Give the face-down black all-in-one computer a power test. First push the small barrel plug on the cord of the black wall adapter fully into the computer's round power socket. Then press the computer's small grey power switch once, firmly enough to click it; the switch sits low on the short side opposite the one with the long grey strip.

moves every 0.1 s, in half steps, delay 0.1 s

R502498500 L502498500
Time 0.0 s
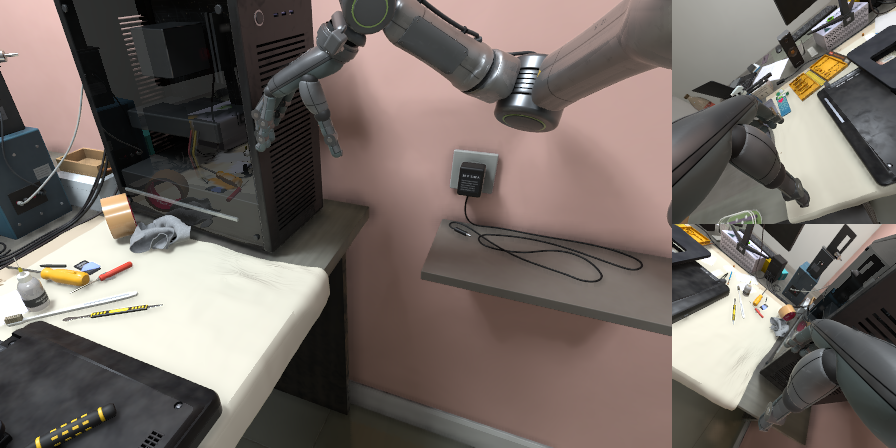C531 R483564418500600500406500534114t518487647i525624648m505625649r485625645l467623622e583548424 L374564206500600500594500466114t518513647i525376648m505376649r485375645l467377622e462549155

Rm500498500
Ri497500500m500477498r500488501l500497501
Ri495500500m500448482r500451492l502474508
Ri494500499m502437454r502431465l507437495
Rm503457450r503444438l509430461
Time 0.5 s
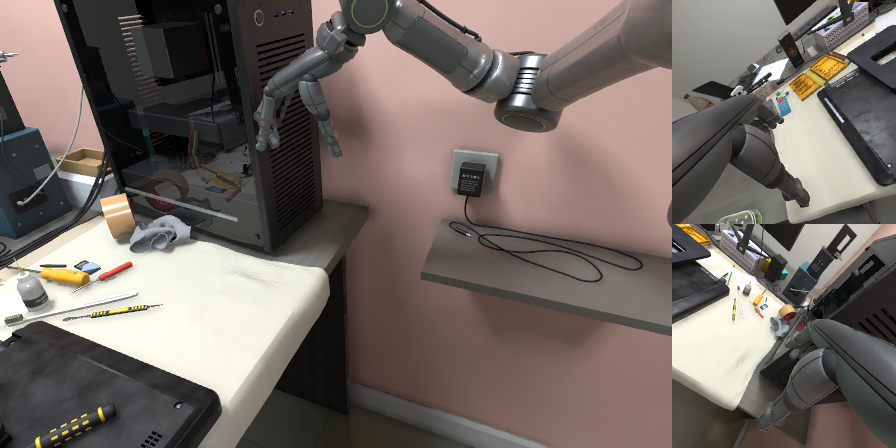C531 R483564418500600500406500534097t518487647i521623648m504581637r485587641l468603629e583548424 L374564206500600500594500466114t518513647i525376648m505376649r485375645l467377622e462549155

Ri498502499m502483467r503476447l506457446
Rl501490460
Rm500499493l500501485
Ri499500500m500500494r500500498l500502493
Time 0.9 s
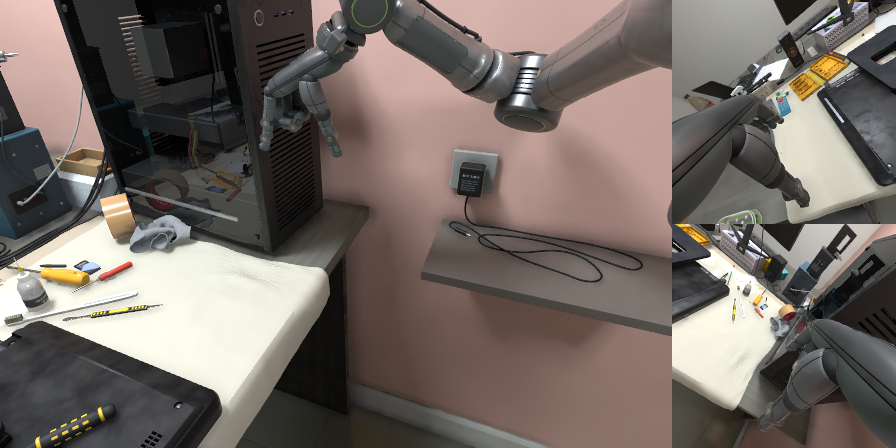C531 R483564418500600500406500534081t518487647i518621649m507552594r488548580l474545575e583548424 L374564206500600500594500466114t518513647i525376648m505376649r485375645l467377622e462549155

R506502501t500503501i500496500
R509508502502500500500t500507501i500493500
R518518508504500501500t500510501i500491500
R525530513508502500500t500510500i500491500
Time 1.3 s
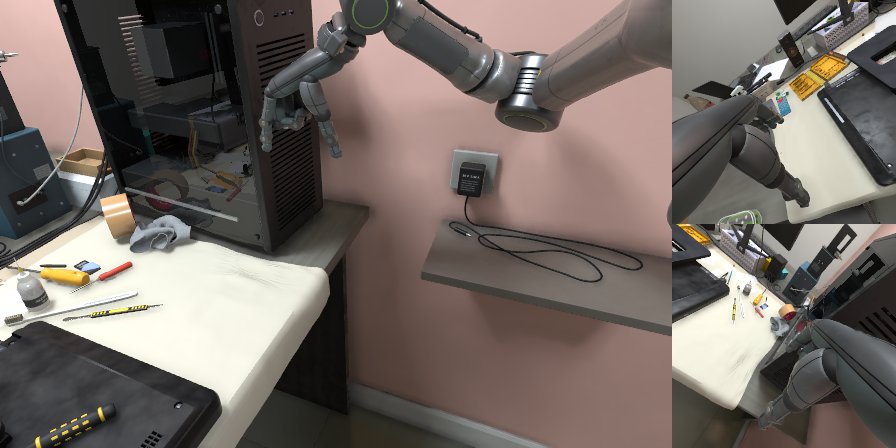C531 R484565418500600500406500534072t518493648i518614649m507552588r488548579l474547571e585548424 L374564206500600500594500466114t518513647i525376648m505376649r485375645l467377622e462549155

R539544520512502499500t500510500i500490500
R551560523514502499500t500510500i500490498
R560568527516502498500t500510500i500490492
R566574530518502498500t500510495i500490486
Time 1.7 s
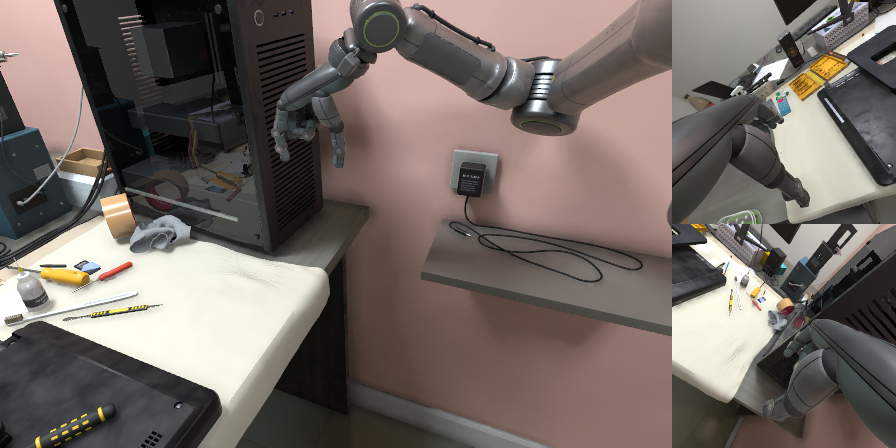C531 R490573422501600507406498535052t518506648i518600648m507552588r488548579l474547571e595551422 L374564206500600500594500466114t518513647i525376648m505376649r485375645l467377622e462549155

R572574528519500496500t500510488i501491484
R576572528521500495500t500509484i501491489
R580570525521498495500t501507485i502491495
R583566522521498495500t501508492i501491499
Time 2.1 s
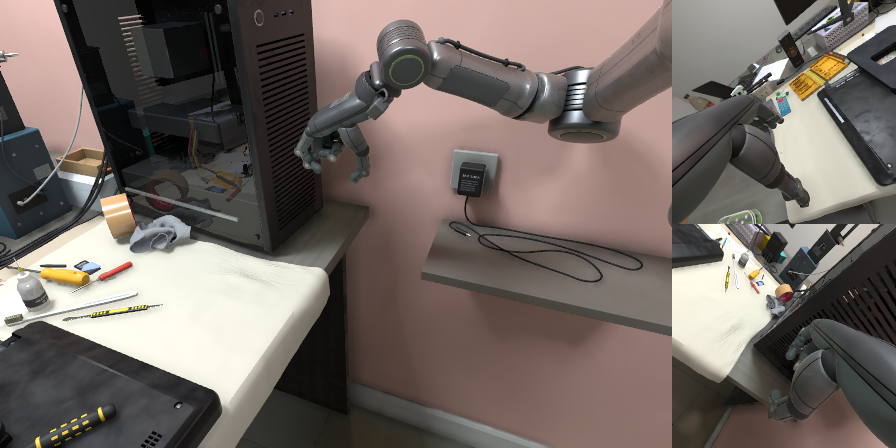C531 R500583426503599516406497535034t519519637i519588631m507552588r488548579l474547571e606553418 L374564206500600500594500466114t518513647i525376648m505376649r485375645l467377622e462549155

R586564519521496495500t501509497i501495500
R590560516521494493500t500506500i500499500
R593558511523492493500t500503499i501495498m500500498r500500498l501500499
R594554509522492491500t500495499i500499500m500500501r500500499l501500500
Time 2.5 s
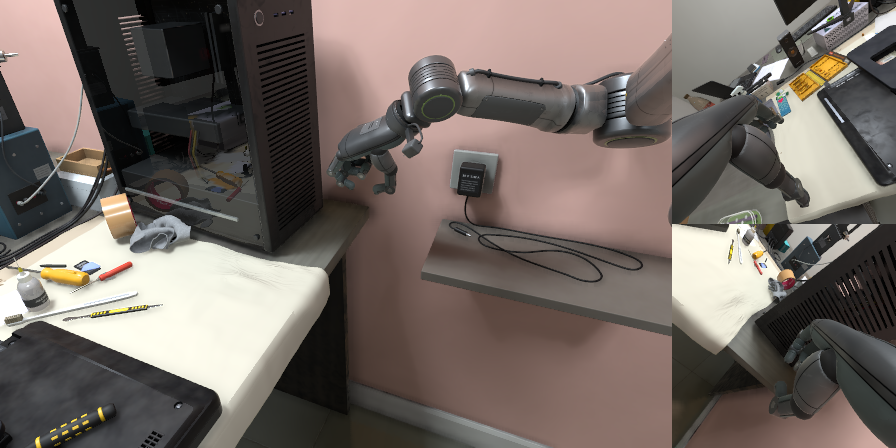C531 R514594430505596528406495533020t520528629i520580630m507552588r488548579l474547571e621553413 L374564206500600500594500466114t518513647i525376648m505376649r485375645l467377622e462549155

R598550506522490491500t500498499m500500501r500500501
R601546503522490489500t501502500r500500501
R605542500524488488500
R606540496524486488500t501505500
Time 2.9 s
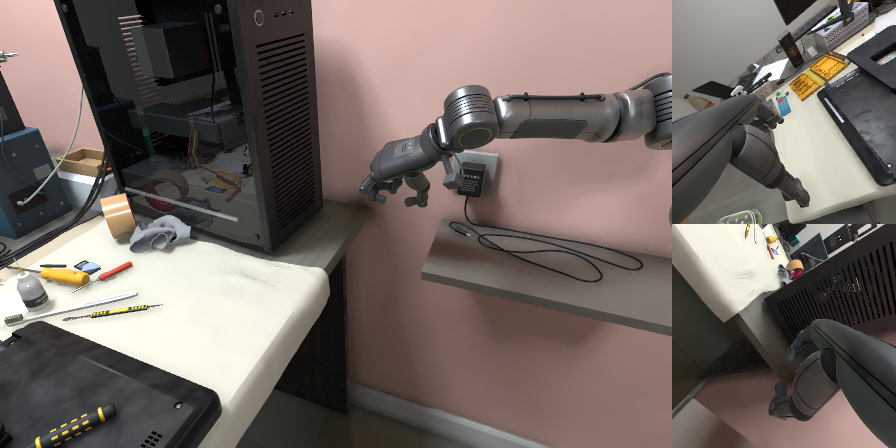C531 R529603432508591540404497527020t520527628i521579630m507552588r488548579l475547571e636551406 L374564206500600500594500466114t518513647i525376648m505376649r485375645l467377622e462549155

R605538494522484489500t500506498i501493497m500500498r500500498l500500499
R607536494520484487500t500512496i502487495m500500496r500500496l500500497
R605536494518484488500t500499500i500501500m500500501r500500501l500500501
R604538498518486488500t500496502i499507503r500500502
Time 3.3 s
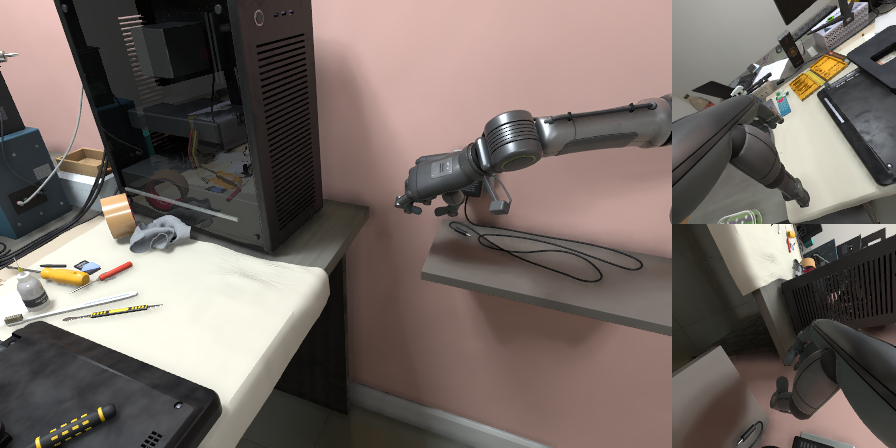C531 R549610432510584554402501518005t520538625i522571626m507552585r488548576l475547569e654544396 L374564206500600500594500466114t518513647i525376648m505376649r485375645l467377622e462549155

R599540504514488491500l500500502
R596544509512490491500
R585542511509492494500
R573540512507494494500
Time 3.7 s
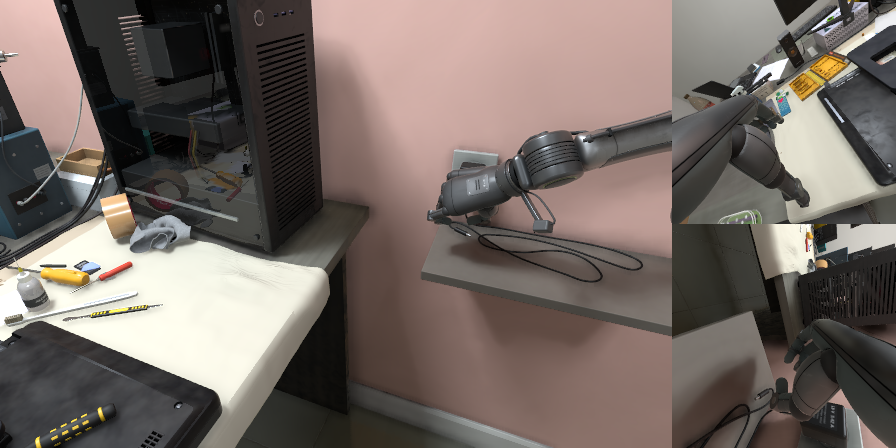C531 R565617434511578561401505511015t520532628i521579630m507552589r488548579l474547571e664539389 L374564206500600500594500466114t518513647i525376648m505376649r485375645l467377622e462549155

R554532512
R539522509
R524512505502498500500
hold
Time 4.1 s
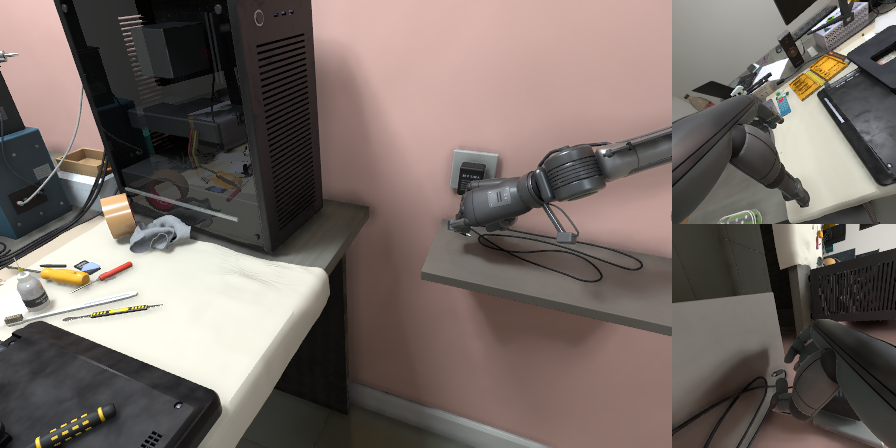C531 R574622436511577563401507509015t520532628i521579630m507552589r488548579l474547571e667537386 L374564206500600500594500466114t518513647i525376648m505376649r485375645l467377622e462549155

R506502501
hold
hold
hold
hold
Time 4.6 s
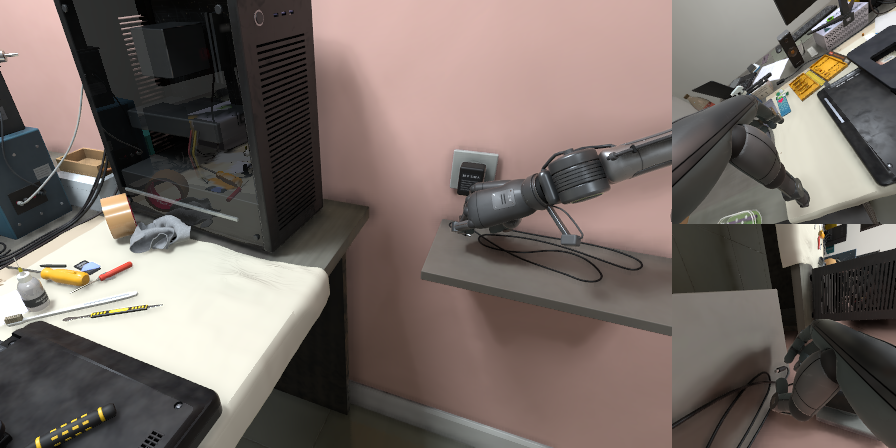C531 R575622436510576564401507508015t520532628i521579630m507552589r488548579l474547571e668537385 L374564206500600500594500466114t518513647i525376648m505376649r485375645l467377622e461549155

hold
R501496498
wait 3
R499502502502498500500
R494504508502494501500
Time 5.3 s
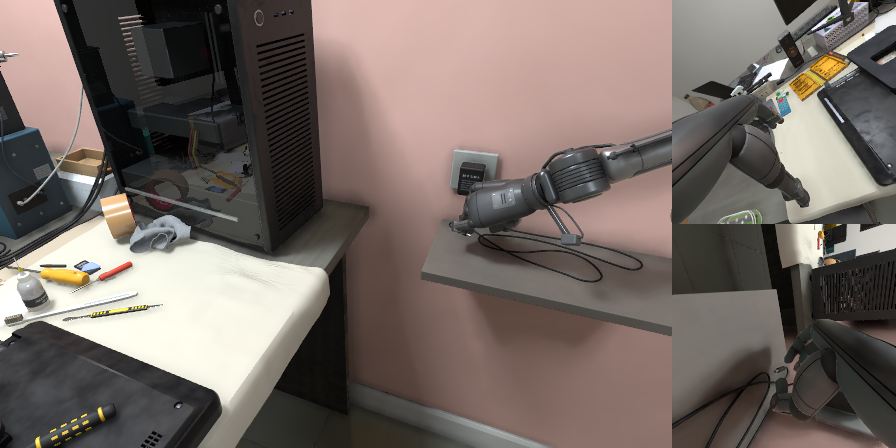C531 R575622436510576564401507508015t520532628i521579630m507552589r488548579l474547571e668537385 L374564206500600500594500466114t518513647i525376648m505376649r485375645l467377622e462549155

R485510514507488503500
R480514521509482504500
R475518524511480504500
R475520526509480504500
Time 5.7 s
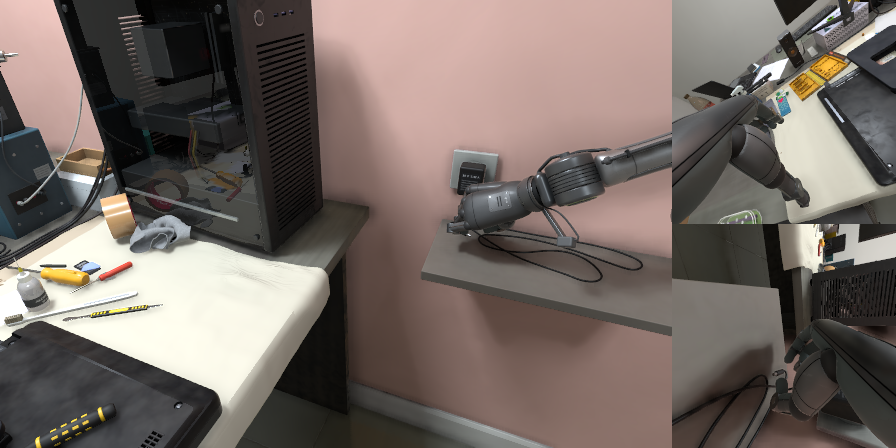C531 R571624439504573568400505500015t520532628i521579630m507552589r488548579l474547571e666540385 L374564206500600500594500466114t518513647i525376648m505376649r485375645l467377622e462549155

R480518527509484502500
R486516528507488503500
R492512527
R495508524
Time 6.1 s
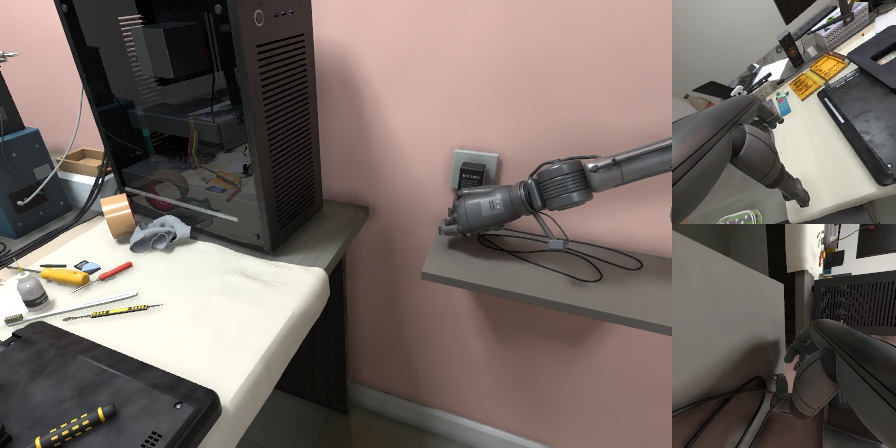C531 R568627444497571571400504492015t520532628i521579630m507552589r488548579l474547571e664543386 L374564206500600500594500466114t518513647i525376648m505376649r485375645l467377622e462549155

R500506518
R501504512
hold
hold
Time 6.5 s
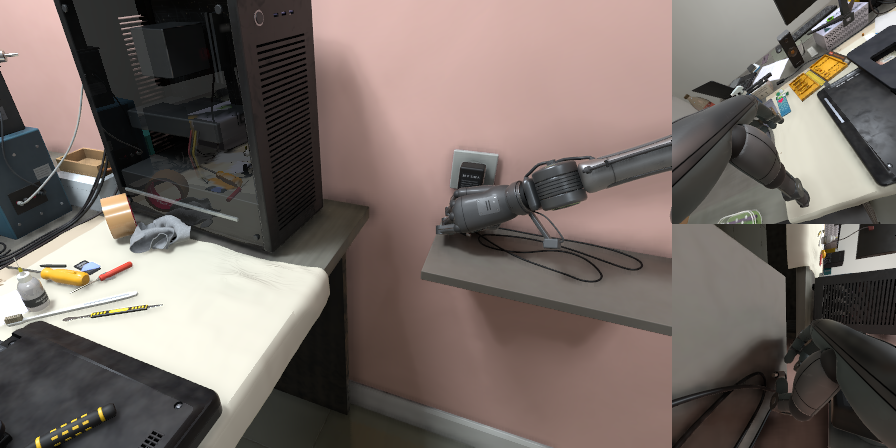C531 R567628446497570571400504492015t520532628i521579630m507552589r488548579l474547571e663544387 L374564206500600500594500466114t518513647i525376648m505376649r485375645l467377622e462549155

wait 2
R501500504
R500502508
R501502512
R501504512
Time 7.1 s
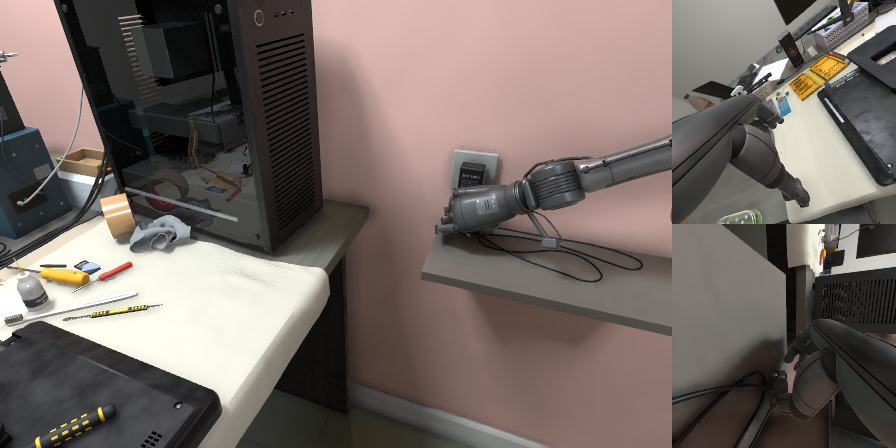C531 R567629448497570571400504492015t520532628i521579630m507552589r488548579l474547571e662544387 L374564206500600500594500466114t518513647i525376648m505376649r485375645l467377622e462549155

R501504512
R499504513
R499504513
R500504510
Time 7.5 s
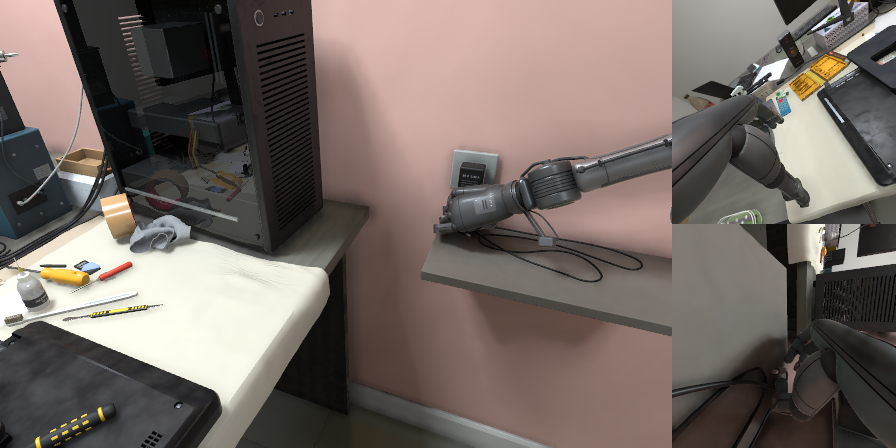C531 R567630450497570571400504492015t520532628i521579630m507552589r488548579l474547571e661545388 L374564206500600500594500466114t518513647i525376648m505376649r485375645l467377622e462549155

R501508506
R502510501
R502498500
hold
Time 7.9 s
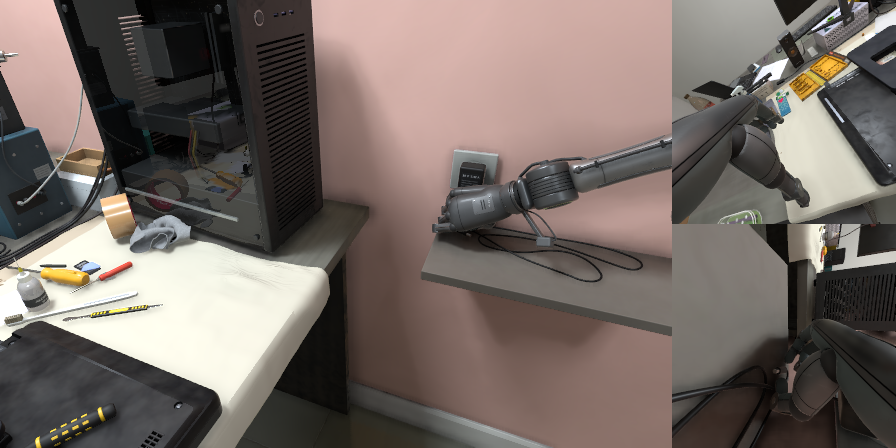C531 R567630451497570571400503492015t520532628i520579629m507552589r488548579l474547571e660545388 L374564206500600500594500466114t518513647i525376648m505376649r485375645l467377622e462549155

hold
R502498500
hold
Ri499501500
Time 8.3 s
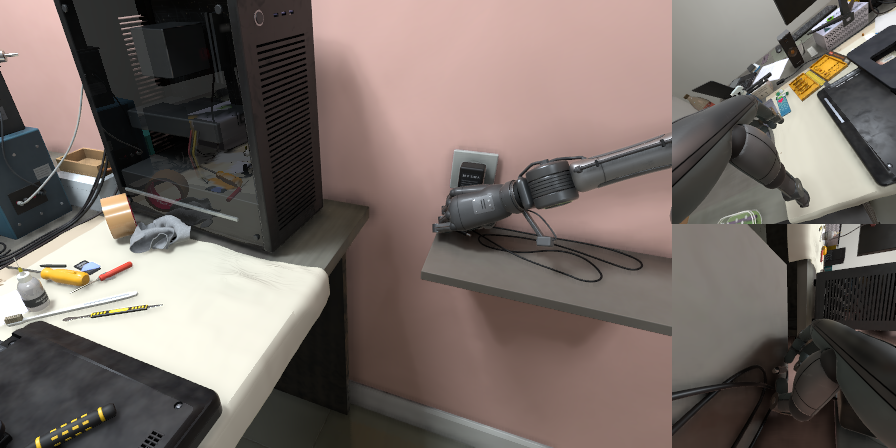C531 R567630451497571571400504492015t520532628i521579630m507552589r488548579l474547571e660545389 L374564206500600500594500466114t518513647i525376648m505376649r485375645l467377622e462549155

Rt500502500i500498500
R502500500t500505500i500495500
hold
Ri501495500
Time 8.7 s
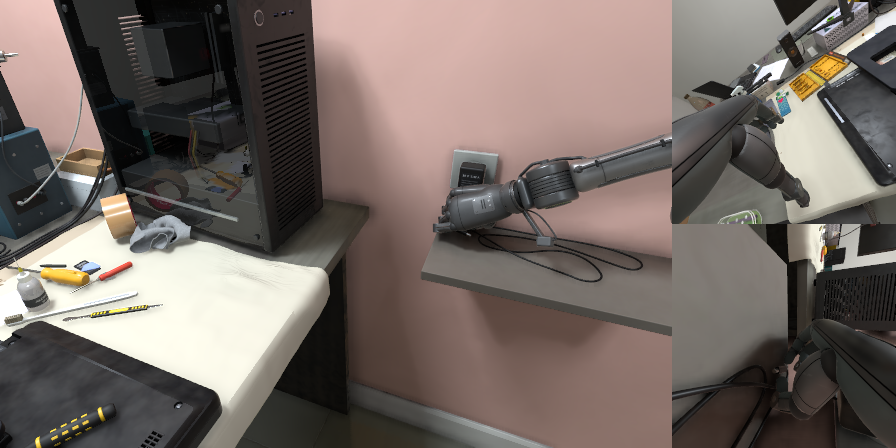C531 R567630451497570571400504492011t520535628i521577630m507552589r488548579l474547571e660545389 L374564206500600500594500466114t518513647i525376648m505376649r485375645l467377622e462549155

Ri501495500
Rt500501500i501495500
Rt500502500i500495500
Rt500503500i500495500
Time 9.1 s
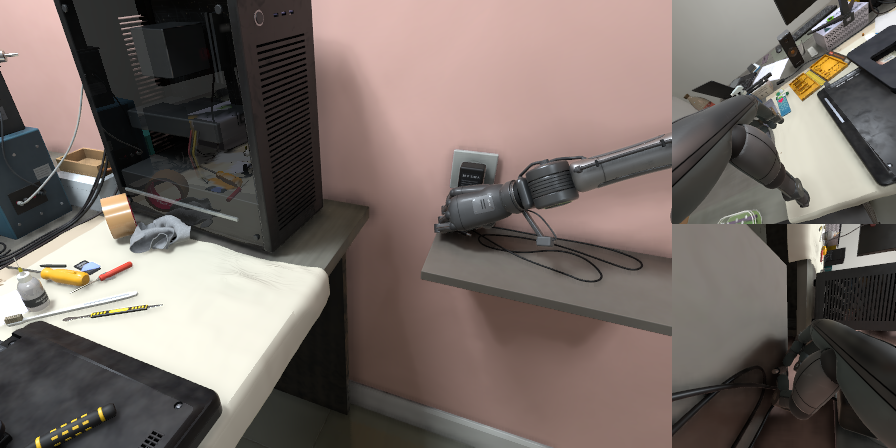C531 R566630451497571571400504492006t520538628i521571630m507552589r488548579l474547571e660545389 L374564206500600500594500466114t518513647i525376648m505376649r485375645l467377622e462549155

Rt500503500i500495500
Rt500500499i500498499
Rt501502498i501496497m500500498r500500498l501500499
Rt501505497i501494496m500500496r500500496l501500497
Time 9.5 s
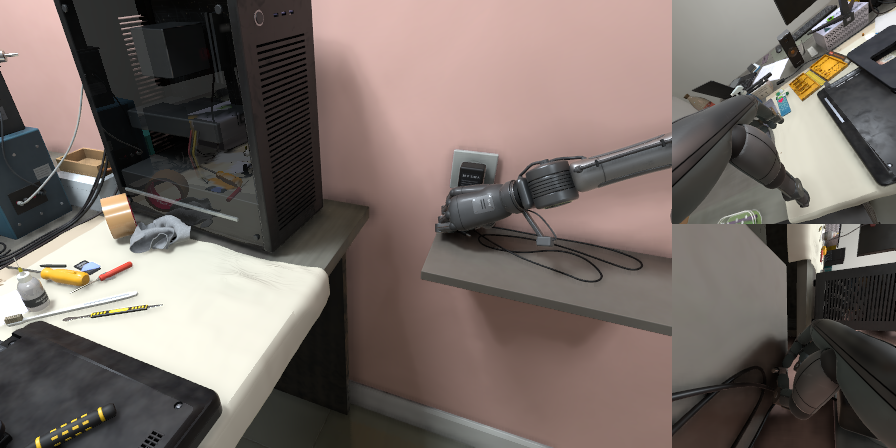C531 R567630451497571571400504492003t521539628i522569630m507551588r488548578l475547571e660545389 L374564206500600500594500466114t518513647i525376648m505376649r485375645l467377622e462549155

Rt501506497i501494497
R502498500t500504499i500496499m500500496r500500496l501500497
Rt499501501i500498500m500500496r500500497l501501497
Rm500500496r500500497
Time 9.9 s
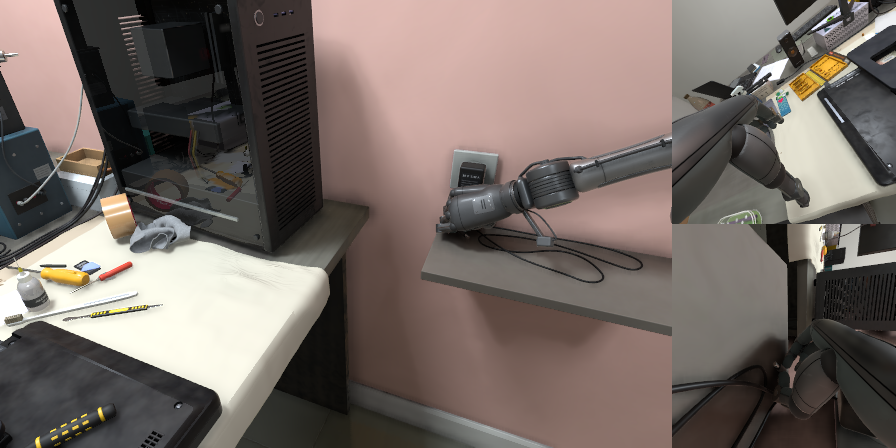C531 R567630451497571571400504492000t521542626i522567629m508552583r488547574l475547567e660545389 L374564206500600500594500466114t518513647i525376648m505376649r485375645l467377622e462549155

Rt500502500i501497499m500500496r500501497l500500497
Ri501496499l500500497
Rm500501498r500501498l500501498
R501500496t500503499i500496498m500501498r499501498
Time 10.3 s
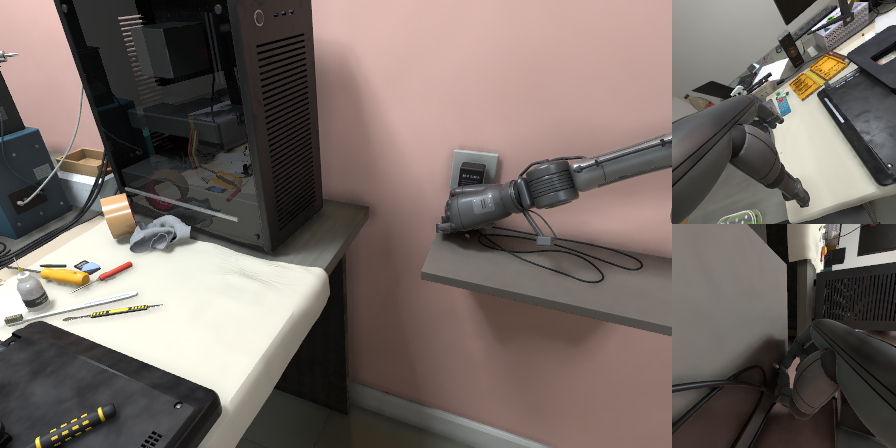C531 R567630451497571571400504492000t521541627i522567630m508552579r489548571l475548563e660545389 L374564206500600500594500466114t518513647i525376648m505376649r485375645l467377622e462549155

R503500493t500504499i500495498m500501498l500501499
R502498483t500503499i500496498m500501498r500501498l500501498
R502496475500502500500t501504499i501496498
R500496465498508500500m500500498r500501498
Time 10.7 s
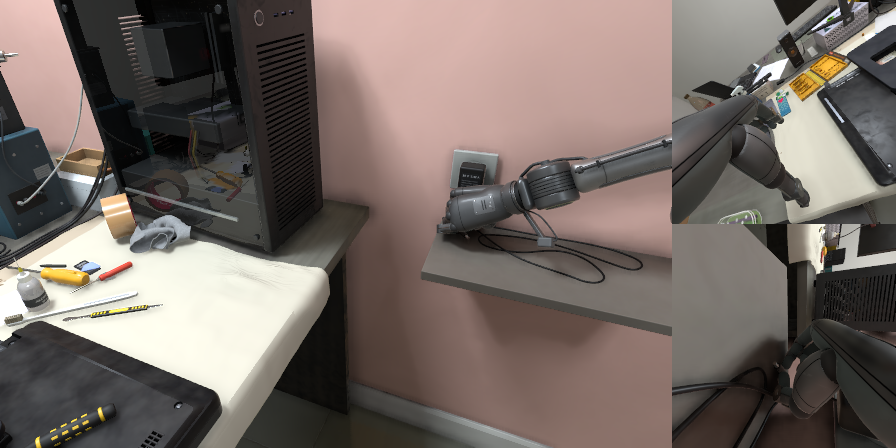C531 R567630449497571571400504492000t521542627i522566630m508553576r488549568l474549561e661545387 L374564206500600500594500466114t518513647i525376648m505376649r485375645l467377622e462549155

R494494458497514503500t500501500i500497498m500500499r499501499
R489494451495522505500m500500501r499501501l500500501
R484494446493530506500i501497498m500500503
R481494445491534506500r500500502l501499502
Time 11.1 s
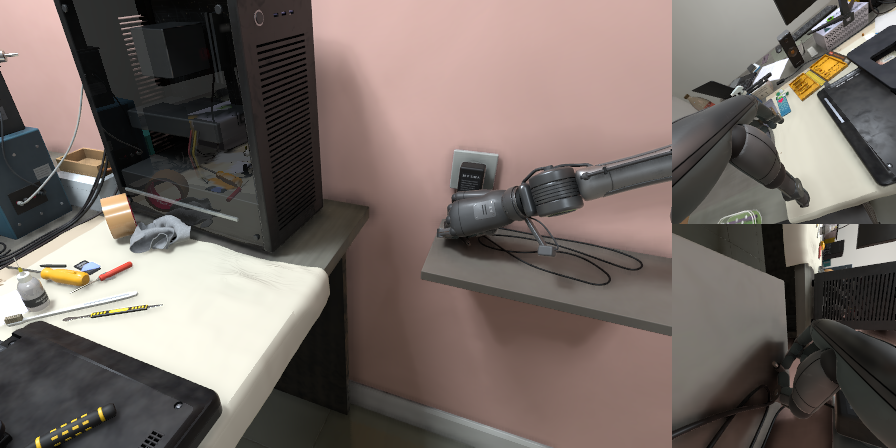C531 R565629441503572569400502503000t521542628i522566630m508553577r488550568l474549562e662550382 L374564206500600500594500466114t518513647i525376648m505376649r485375645l467377622e462549155

R479496443485536506500
R477500446479534507500t500502499
R476502448475532506500
R478504456471526507500t500503499i500496498
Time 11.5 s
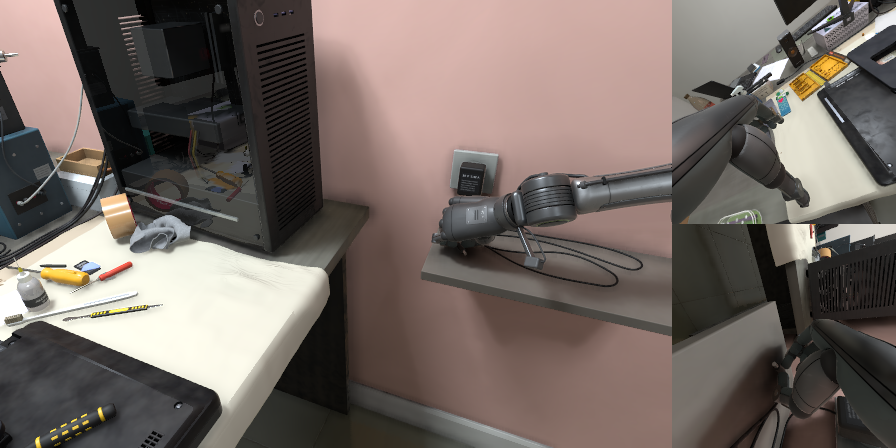C531 R562629433512578561402499521000t521542627i522566630m508553578r488550570l474549563e660557376 L374564206500600500594500466114t518513647i525376648m505376649r485375645l467377622e462549155

R481502463467522508500m500500499r500501498l500501499
R488502474463516510500t500502499i501497498
R492502481462512513500r500500499
R495502489462510513500m500499501r500499501l501499501
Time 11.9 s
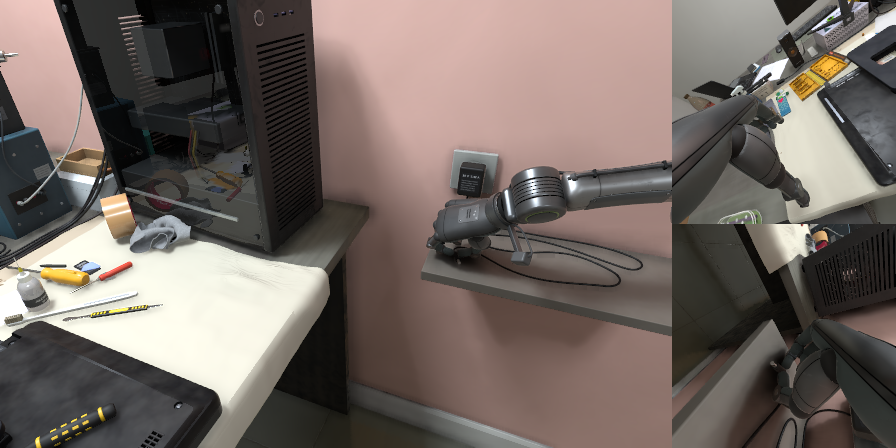C531 R559630426514590542406500533000t521542627i522566630m508553577r488551568l474549562e657558379 L374564206500600500594500466114t518513647i525376648m505376649r485375645l467377622e462549155

R499502494460508513500t500502500i500497498
R500500498460506515500
R502500500460504515500
R502500501460502515500
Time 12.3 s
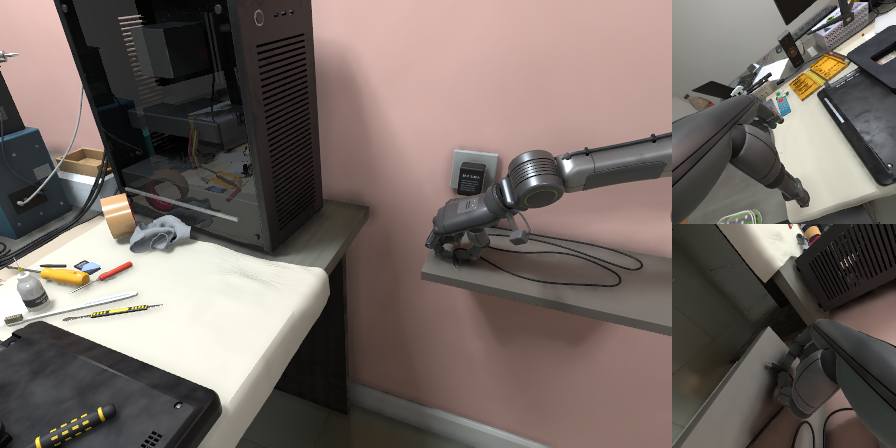C531 R558631424509597523407500536000t521542627i522566629m508552578r488550569l475548563e657551386 L374564206500600500594500466114t518513647i525376648m505376649r485375645l467377622e462549155

R502500501460502515500
R503502503461502517500
R503502503463502517500t501503499
R503500503468502513500i501497499m500501499r500501499l500501499
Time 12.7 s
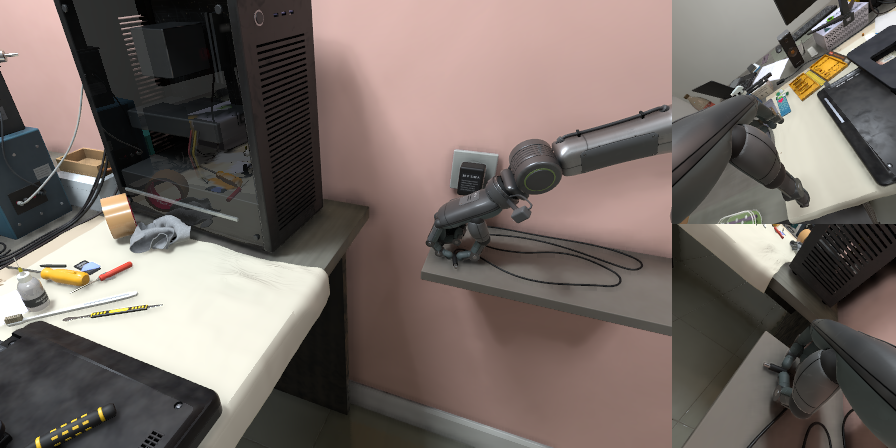C531 R558632423500600498407500537000t521542627i522566629m508552578r488550570l475548563e657541396 L374564206500600500594500466114t518513647i525376648m505376649r485375645l467377622e462549155

R502500501478500509500t501504498i501496498m500501498r500501498l500501498
R500500502487500507500t501505498i501495498m500501498
R500500500493500504500m500500498r500501498
Rt500503499i500497498
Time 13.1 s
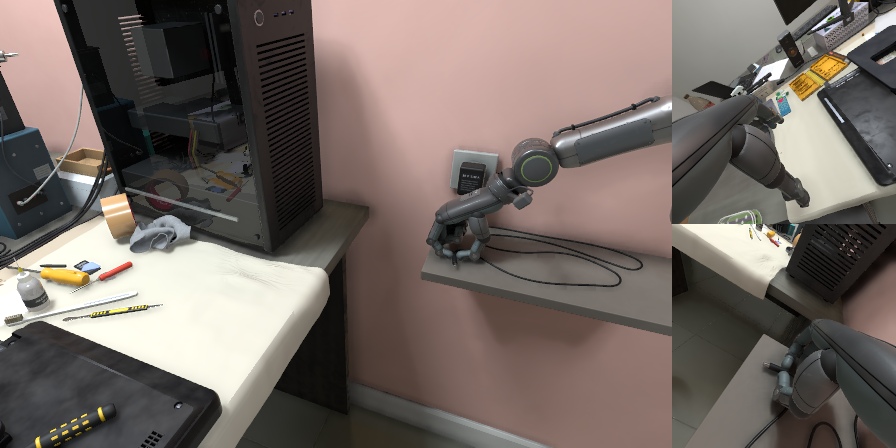C531 R558632423495599487407500537000t521542627i522566629m508553576r488551567l474549561e656539398 L374564206500600500594500466114t518513647i525376648m505376649r485375645l467377622e462549155

Rt500504499i500496498m500500499
hold
Rt500502499i500498499
hold
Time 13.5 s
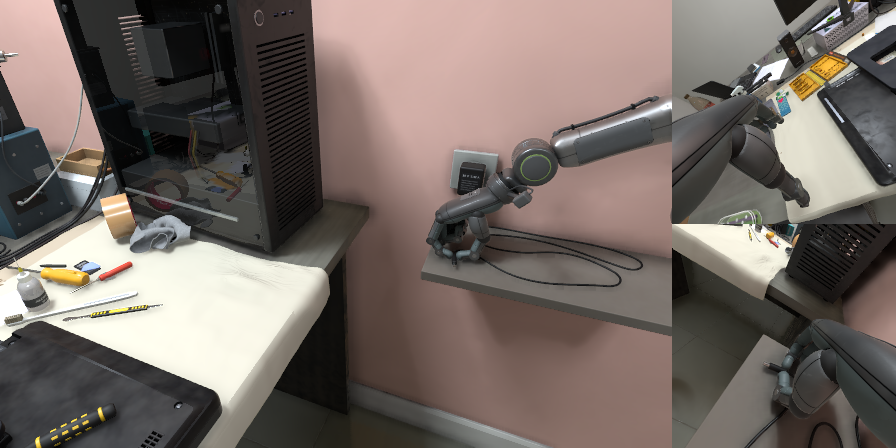C531 R558632423495599487407500538000t521542627i522566629m508553575r488551567l474549561e656539398 L374564206500600500594500466114t518513647i525376648m505376649r485375645l467377622e462549155

Rt500501500i500499500
Rt500499500i500501500
hold
Rt500499500i500501500
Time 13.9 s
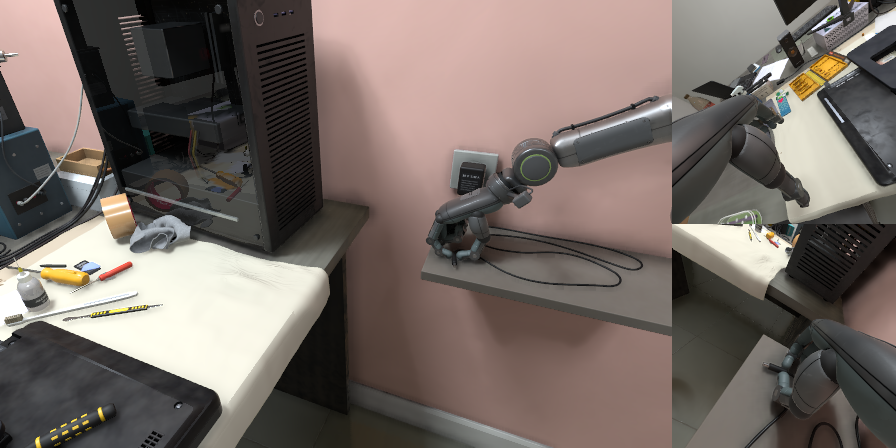C531 R558632423495599487407500537001t521541627i522567629m508553575r488551567l474549561e656539398 L374564206500600500594500466114t518513647i525376648m505376649r485375645l467377622e462549155

Rt500499500i500502500
Rt500496500i499504500
Rt500494500i499504500
Rt500497500i499505500m500499503r500499502l500499502
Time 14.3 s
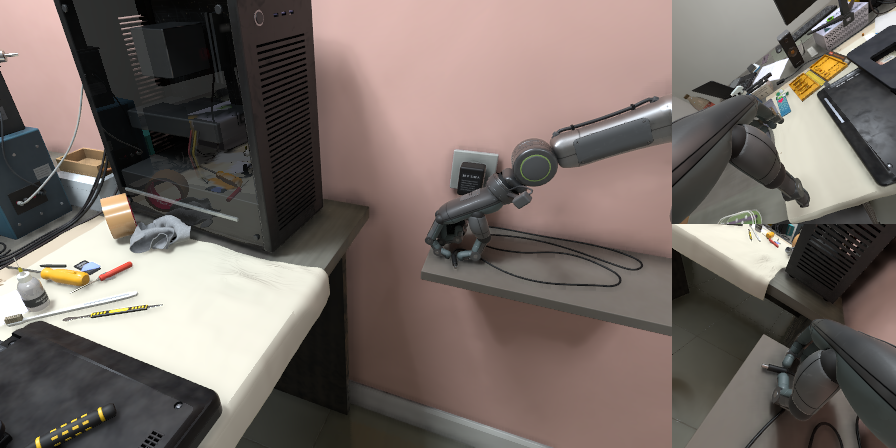C531 R558632423495599487407500538005t521538627i522570629m508553575r488551567l474549561e656539398 L374564206500600500594500466114t518513647i525376648m505376649r485375645l467377622e462549155

Rt500500501m500498508r500498505l500498504
R501498498t500502501m500498509r500499504l500499503
R501498496500498500500m500500507r500498507l501499506
R501498494498496500500m500500503l501499505
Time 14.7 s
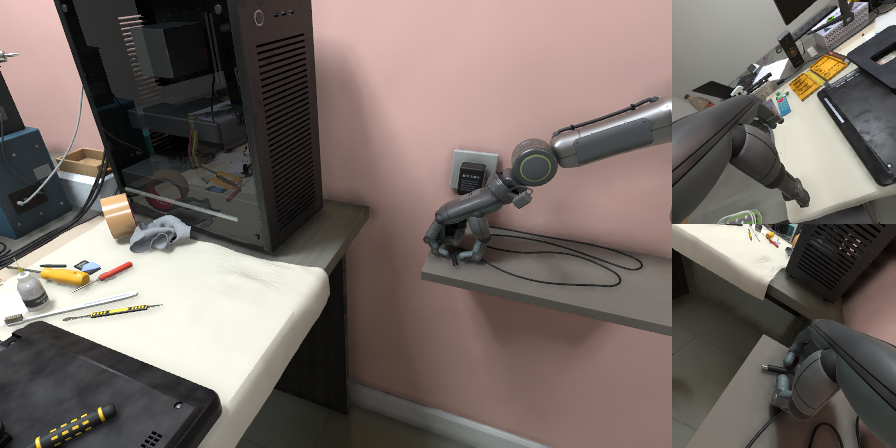C531 R558632423495599487407500537007t521537628i521574629m508551583r488549572l474548565e656539398 L374564206500600500594500466114t518513647i525376648m505376649r485375645l467377622e462549155

R500498490497494503500m500500503r500499505l501499505
R500498490497492503500m500500503l500500502
R500498490497492503500l500500501
R500498492r500500501
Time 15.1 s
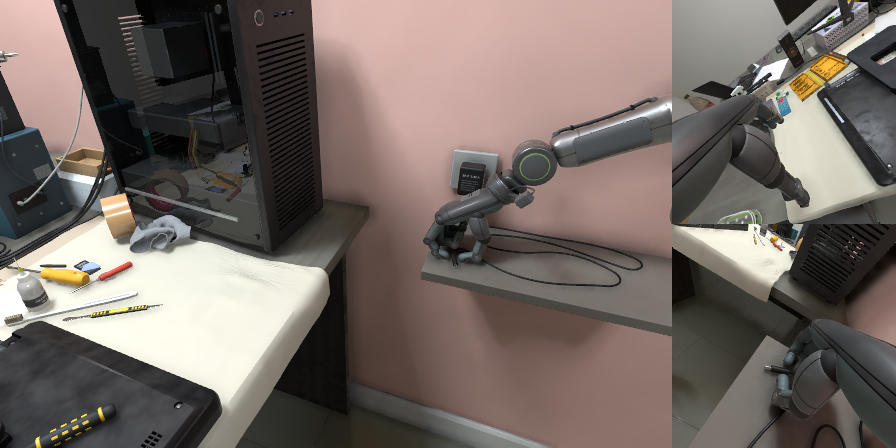C531 R558632422494599485406500534007t521538628i521574629m508551587r489548578l475547570e656539398 L374564206500600500594500466114t518513647i525376648m505376649r485375645l467377622e462549155

hold
hold
R501498498
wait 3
R501502498
R502504500
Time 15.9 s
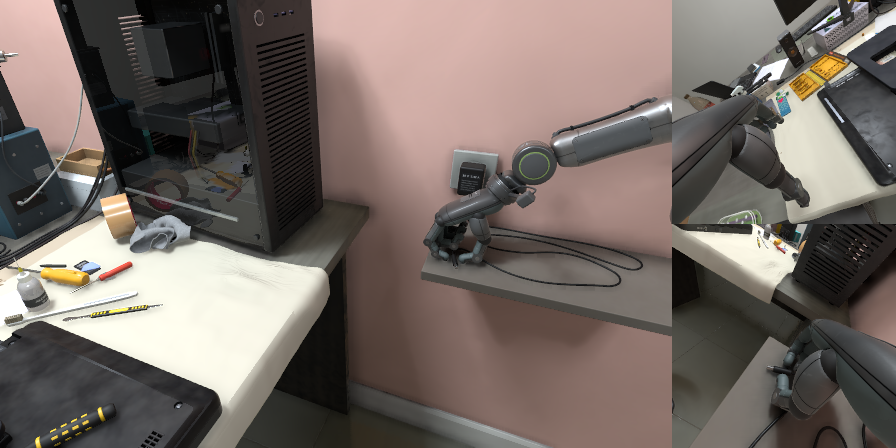C531 R558632421494599484405500533007t521538628i521574629m508551588r489548578l474547570e656539398 L374564206500600500594500466114t518513647i525376648m505376649r485375645l467377622e462549155

R502506500
R502498500
hold
Rt499499501
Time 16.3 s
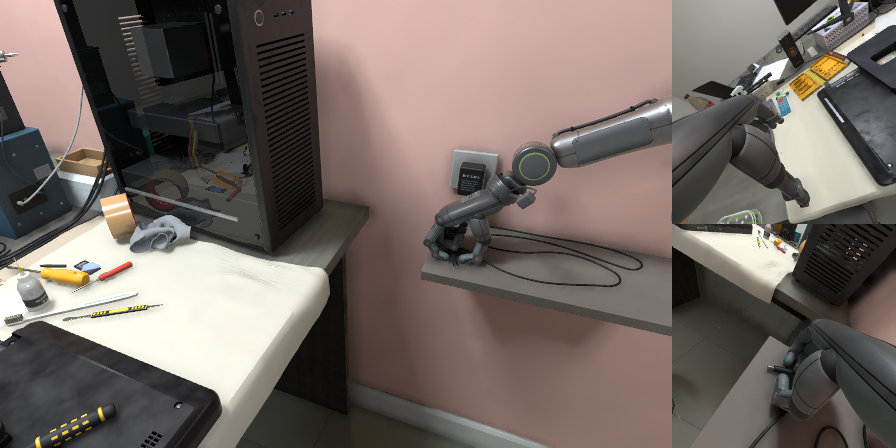C531 R558632421494599484405500533007t521538628i521574629m508551588r489548578l474547570e656540398 L374564206500600500594500466114t518513647i525376648m505376649r485375645l467377622e462549155

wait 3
Rt500501500i500499500
Rt500504500i500496500
hold
Rt500504500i501495500
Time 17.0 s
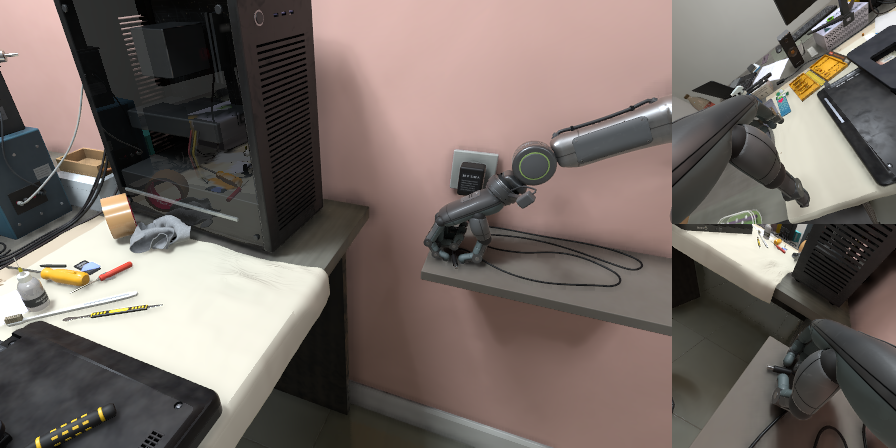C531 R558632421494599484405500533003t521540628i521572629m508551588r489548578l474547570e656539398 L374564206500600500594500466114t518513647i525376648m505376649r485375645l467377622e462549155

Ri500495500
Rt500502500i500495500
Rt500499499i500499499
Rt501502498i501497498m500501498r500500498l501500499
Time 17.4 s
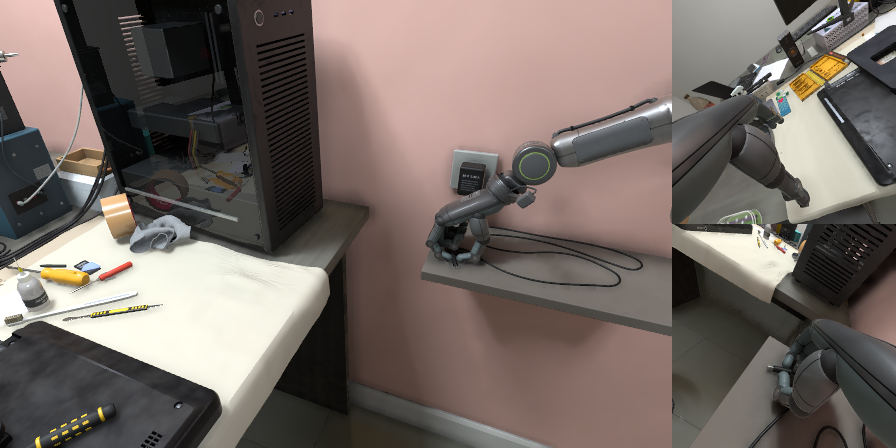C531 R558632421494599484405500533000t521542628i522568630m508551588r489548578l474547570e656539398 L374564206500600500594500466114t518513647i525376648m505376649r485375645l467377622e462549155

Rt501506497i501495497m500500496r500500496l501500497
R500500500t501507497i501495497
Rt500507497i501494497m500500496r500500496l501500497
R501502498m500500496r500500497l501501497
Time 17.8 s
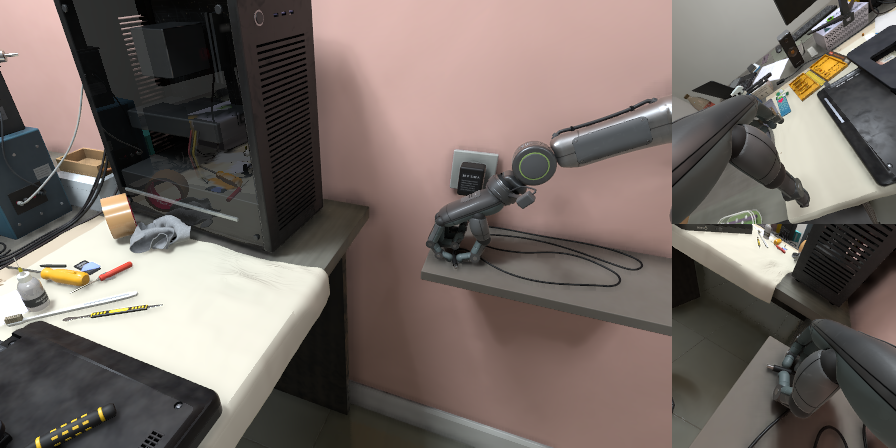C531 R558632421494599484405500533000t521543627i522567629m508551584r489548575l475547568e656539398 L374564206500600500594500466114t518513647i525376648m505376649r485375645l467377622e462549155

Rm500500496r500500497
Rm500500496r499501497l500500497
R502502500m500500496r499501497l500500497
hold
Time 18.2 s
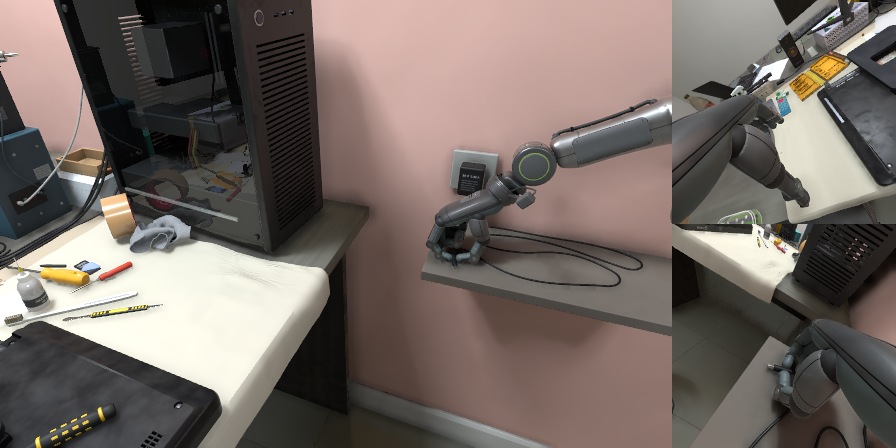C531 R558632421494599484405500533000t521544627i522567629m508552579r489548571l475548564e656540398 L374564206500600500594500466114t518513647i525376648m505376649r485375645l467377622e462549155

Rm500501498r500501497l500501498
hold
hold
R501498498t502510496i502490496m500501499r500502499l500501499
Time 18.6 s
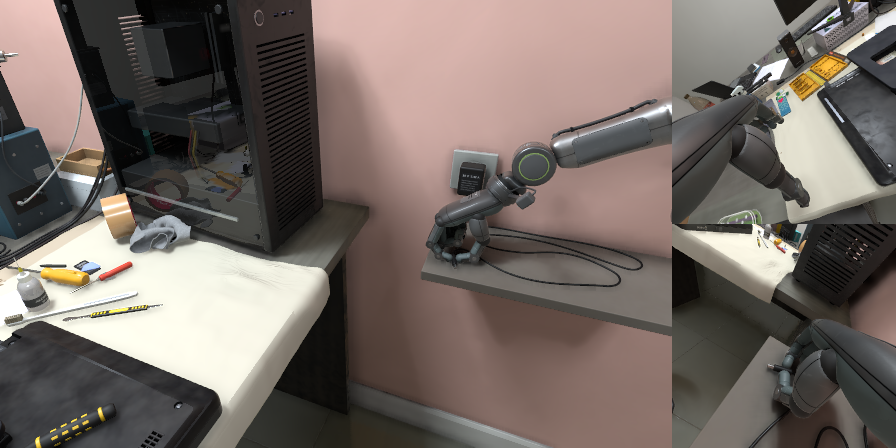C531 R558632421494599484405500533000t521544627i522567629m508553576r488549568l474548561e656540398 L374564206500600500594500466114t518513647i525376648m505376649r485375645l467377622e462549155

R499496496t502513494i503487494
R496492491t502514493i502487493
R490486482t502515493i500487493
R478478468t502515492
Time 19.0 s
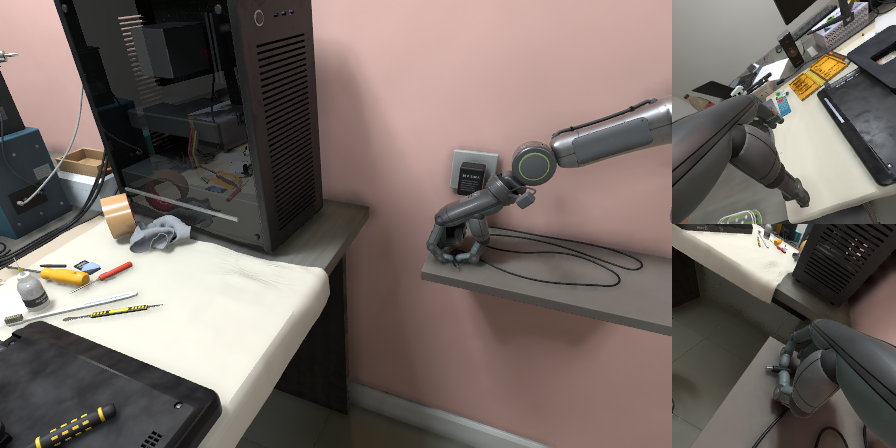C531 R557632421494599484405500533000t521544627i526565629m508553575r488551567l474549561e656540398 L374564206500600500594500466114t518513647i525376648m505376649r485375645l467377622e462549155

R465468455
R445462441500498500500
R427456435
R410454432
